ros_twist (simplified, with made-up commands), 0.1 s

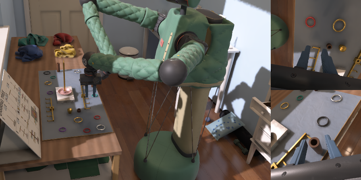R 614 -50 73, 54 -54 -64, -71 -71 0, 44. L 681 261 131, 0 0 -100, 100 -6 0, 28. Base. Camera 933 1677 973, -30 -82 -49, -95 30 8

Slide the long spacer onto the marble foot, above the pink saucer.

right_twist: {linear: {x: 0.000, y: 0.000, z: 0.000}, angular: {x: 0.00, y: 0.00, z: 0.00}}
right_gripper: {position: 0.004}
left_twist: {linear: {x: 0.000, y: 0.000, z: 0.000}, angular: {x: 0.00, y: 0.00, z: 0.00}}
left_gripper: {position: 0.028}
cmd_vel: {linear: {x: 0.000, y: 0.000}, angular: {z: 0.00}}
